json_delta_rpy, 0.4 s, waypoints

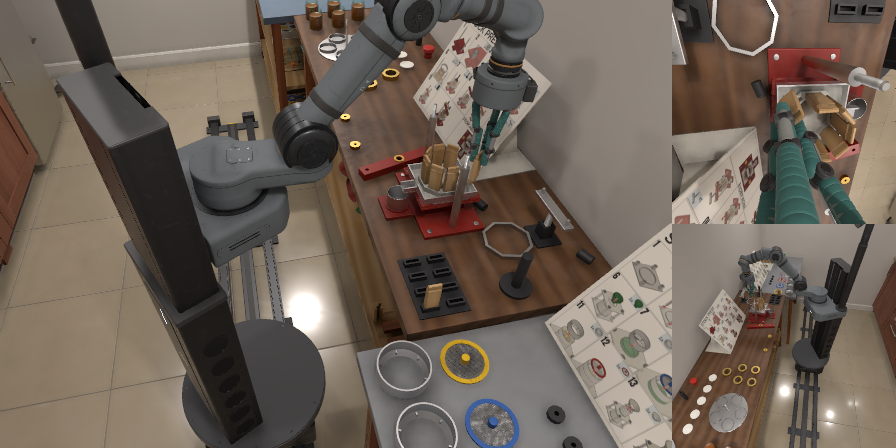R 565 -224 965, -9 -4 -99, -95 -28 10, 14. Base. Camera -219 -708 1648, 42 55 -72, 79 -62 -1

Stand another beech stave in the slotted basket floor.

{"arm": {"position": {"x": -7.8, "y": 27.3, "z": -13.7}, "rotation": {"roll": 0.5, "pitch": 0.5, "yaw": 2.0}, "grip": 0.00}, "base": {"forward": 0.0, "left": 0.1, "turn_left": 0.0}}
